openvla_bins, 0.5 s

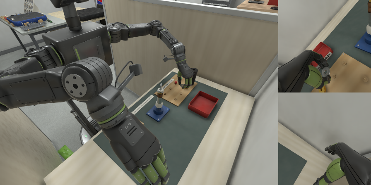R 8 155 324, 3 73 68, 77 42 -48, 96, tips 15 -12 123, 21 106 124, 4 106 125, -13 107 122, -28 104 102. L 272 -47 858, 4 75 66, -51 -56 66, 25, tips 15 -26 124, 24 -65 125, 6 -67 126, -10 -42 56, -22 -42 51. Base. Camera 645, -3 -73 -68

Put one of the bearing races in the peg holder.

128 128 128 128 128 128 255 128 128 128 128 128 128 128 128 128 128 128 128 128 128 128 131 140 143 128 128 128 26 128 128 128 128 128 128 128 128 128 128 128 128 128 128 128 128 128 128
